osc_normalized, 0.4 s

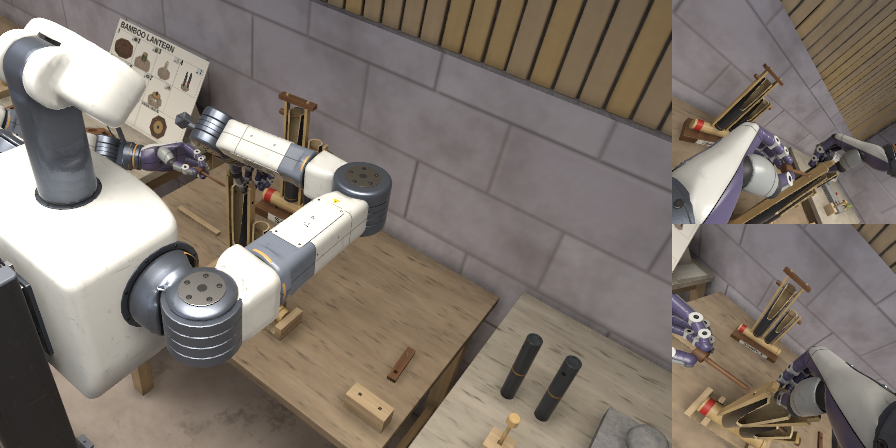R 496 115 341, 1 0 -100, 100 6 1, 0, tips 14 41 124, 22 55 126, 3 55 125, -12 66 122, -28 68 109. L 474 247 332, -2 -100 -4, -100 2 0, 7, tips 14 -35 124, 21 -57 125, 4 -58 125, -12 -70 122, -28 -72 109. Base. Camera -249 -607 1133, 64 41 -65, 61 -79 10

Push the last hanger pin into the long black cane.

[0.000, 0.000, 0.000, 0.000, 0.000, 0.000, 1.00, 0.000, 0.000, 0.000, 0.000, 0.000, 0.000, 0.000, 0.000, 0.000, 0.000, 0.000, 0.000, 0.000, 0.000, 0.000, 0.002, -0.045, 0.000, -0.007, 0.011, 0.000, 1.00, 0.000, 0.000, 0.000, 0.000, 0.000, 0.000, 0.000, 0.000, 0.000, 0.000, 0.000, 0.000, 0.000, 0.000, 0.000, 0.000, 0.000, 0.000]
